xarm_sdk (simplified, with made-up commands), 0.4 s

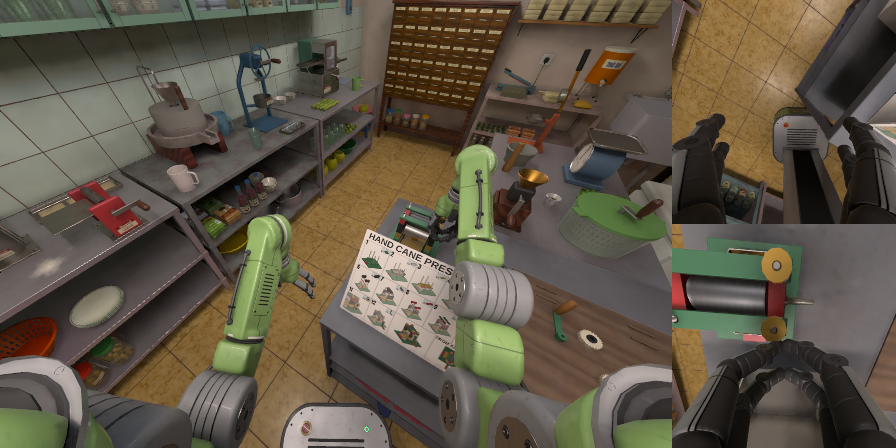R 584 -324 173, 1 0 -100, -44 -90 0, 0, tips 18 -7 147, 18 5 147, -18 6 146, -18 -6 146. L 434 149 88, 0 0 -100, 0 -100 0, 126, tips 18 74 147, 18 -74 147, -18 -74 147, -18 74 147. Base. Camera 113 1 708, 69 1 -72, 1 -100 0
right.set_servo_cartesian([584.4, -323.6, 172.6, -179.8, -0.3, -25.9])
right.set_gripper_position(0)
right.move_thumb(18.5, -6.9, 146.8)
right.move_index(18.4, 5.3, 146.7)
right.move_middle(-18.4, 6.4, 146.3)
right.move_ring(-18.4, -6.1, 146.3)
left.set_servo_cartesian([434.1, 148.7, 88.2, 180.0, 0.1, 0.0])
left.set_gripper_position(850)
left.move_thumb(18.4, 74.0, 146.6)
left.move_index(18.4, -74.1, 146.5)
left.move_middle(-18.4, -74.1, 146.5)
left.move_ring(-18.4, 74.1, 146.5)
base.move(0.0, 0.0, 0.0)

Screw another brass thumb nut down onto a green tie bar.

right.set_servo_cartesian([585.8, -323.0, 172.7, -179.8, -0.2, -30.6])
right.move_thumb(18.3, -4.4, 145.2)
right.move_index(18.4, 1.5, 144.8)
right.move_middle(-18.4, 3.4, 144.6)
right.move_ring(-18.4, -3.2, 144.7)
left.set_servo_cartesian([434.4, 148.5, 88.1, 180.0, 0.1, 0.0])
base.move(0.1, 0.0, 0.0)
